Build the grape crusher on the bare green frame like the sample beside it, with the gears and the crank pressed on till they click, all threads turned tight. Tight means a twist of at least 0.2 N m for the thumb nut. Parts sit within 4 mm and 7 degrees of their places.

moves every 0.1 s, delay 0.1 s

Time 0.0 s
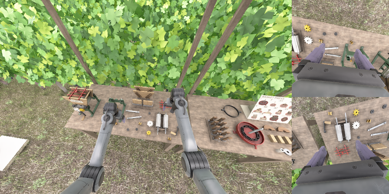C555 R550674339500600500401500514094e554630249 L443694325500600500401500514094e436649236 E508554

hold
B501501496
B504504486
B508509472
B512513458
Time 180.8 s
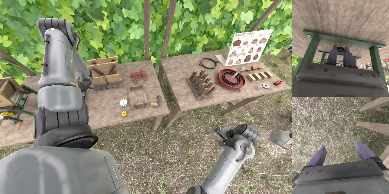C560 R615676268500600500446500584094e550632206 L359682352442581489519501402023e416554349 E557560

L515481503e518483500
L514481503
L512478504
L507472505
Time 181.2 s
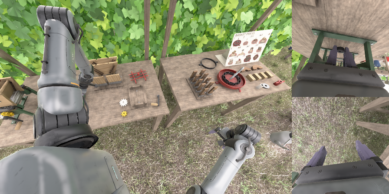C560 R615676268500600500446500584094e550632206 L365675353442581489519500402023e424546349 E557560

L503465507
L498456508
L494450510
L489453515
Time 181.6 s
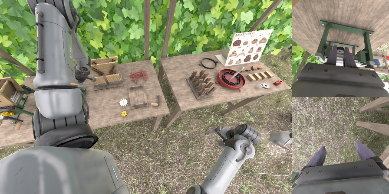C560 R615676268500600500446500584094e550632206 L366656357442581489519501402023e430533344 E557560

L484460521
L480477527
L478494530
L484506520
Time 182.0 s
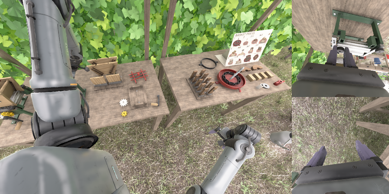C560 R615676268500600500446500584094e550632206 L360643365443581489520500402023e433525340 E557560

L493510509
L499508502
L500503500500500500500
hold
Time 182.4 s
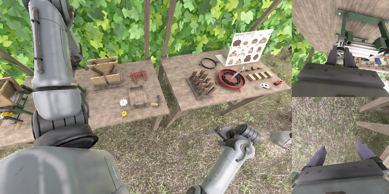C561 R615676268500600500446500584094e550632206 L356646371442581489520500402023e430530342 E557560

hold
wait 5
L500501501
L501504501
L501505500
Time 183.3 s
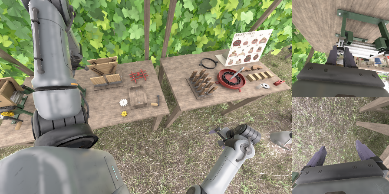C560 R615676268500600500446500584094e550632206 L356646371442581488520500402023e429530343 E557560

L501506499
L500507499
L500500500
hold
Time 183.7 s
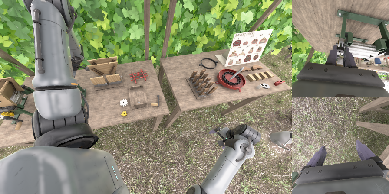C560 R615676268500600500446500584094e550632206 L356647371442580488520500402023e430531343 E557560

hold
hold
hold
L500500499
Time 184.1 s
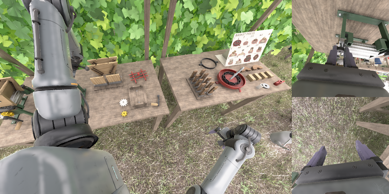C560 R615676268500600500446500584094e550632206 L356647371442581488520500402023e429531343 E557560

hold
L500501499
L499502500
hold
L500502501
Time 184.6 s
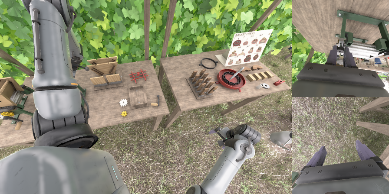C560 R615676268500600500446500584094e550632206 L356647371442581488520500402023e429531343 E557560

L501502501
hold
L502502500
L502502499
hold
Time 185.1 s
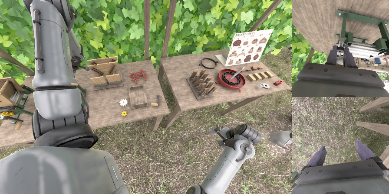C560 R615676268500600500446500584094e550632206 L356647371442581488520500402023e430531343 E557560

L501502498
hold
L500502498
L499502499
hold
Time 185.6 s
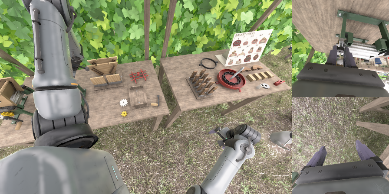C560 R615676268500600500446500584094e550632206 L356647371442581489520500402023e429531343 E557560

L500504499
L500506499
L500509499
L500510499
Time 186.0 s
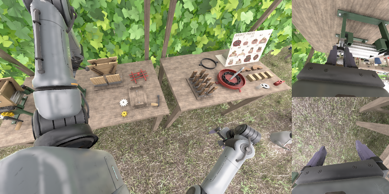C560 R615676268500600500446500584094e550632206 L356647371442580488520500402023e430531343 E557560

hold
hold
L500508499
L500505499
L500502499
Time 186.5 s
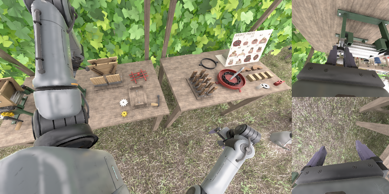C560 R615676268500600500446500584094e550632206 L356647371441580488520500402023e430531343 E557560

L500500499
L500497499
L500495500
L500496501
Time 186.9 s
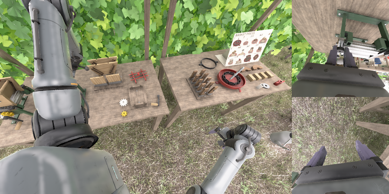C561 R615676268500600500446500584094e550632206 L356646371442581488520500402023e429530343 E557560

hold
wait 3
L500501500
L500503500
L500504500
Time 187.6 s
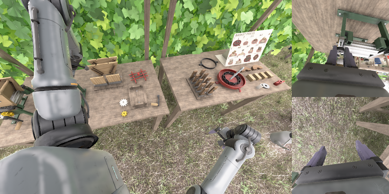C560 R615676268500600500446500584094e550632206 L356645371442581488520500402023e430530342 E557560

L500505500
L500505499
L500500500
hold
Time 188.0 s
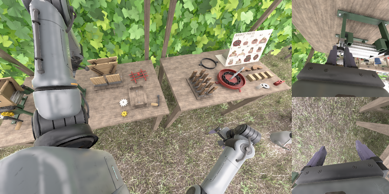C560 R615676268500600500446500584094e550632206 L356647371442581488520500402023e429531343 E557560

hold
hold
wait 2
L500500499
L499501499
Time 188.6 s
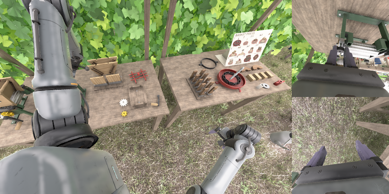C560 R615676268500600500446500584094e550632206 L356647371442581488520500402023e429531343 E557560

hold
hold
L500502501
L501502501
hold
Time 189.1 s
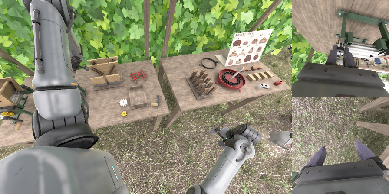C560 R615676268500600500446500584094e550632206 L356647371442581488520500402023e429531343 E557560

L502502500
hold
L502502499
L502502498
L501502498
L500502498
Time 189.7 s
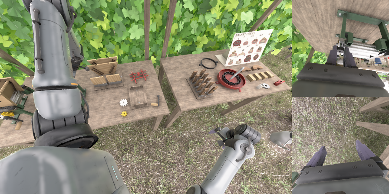C560 R615676268500600500446500584094e550632206 L356647371442581489520500402023e430531343 E557560

L499502499
hold
L499504499
L500506500
L500508500500500500500
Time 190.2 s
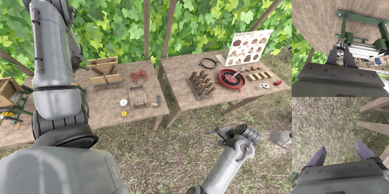C560 R615676268500600500446500584094e550632206 L356647371442581488520500402023e429531343 E557560

L500510499
hold
hold
hold
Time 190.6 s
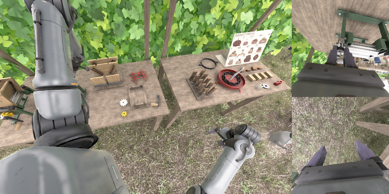C560 R615676268500600500446500584094e550632206 L356647371441580488520500402023e430531343 E557560

L500507499
L500505499
L500502499
L500499499
L500496499
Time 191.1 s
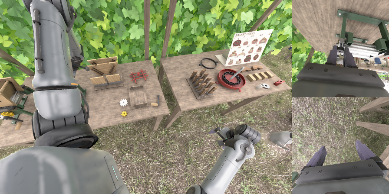C560 R615676268500600500446500584094e550632206 L356647371442580488520500402023e429531343 E557560

L500494500
hold
hold
hold
